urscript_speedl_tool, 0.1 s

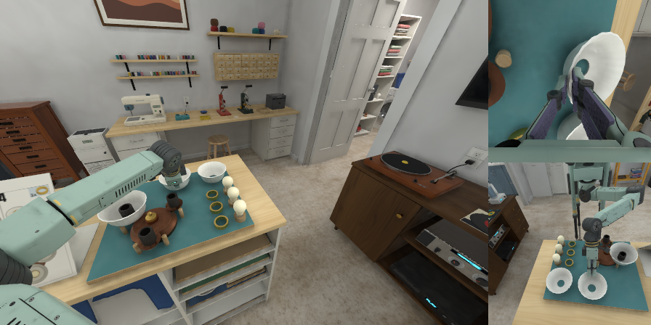R -289 451 539, -22 85 47, -36 -52 77, 6. Base. Camera 529, 0 54 84, 100 0 0

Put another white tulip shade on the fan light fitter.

speedl(in_tool([0.009, 0.035, -0.212, 0.02, 0.05, -0.02]), a=5)
rq_move(255)
set_base([0.000, 0.000, 0.00])
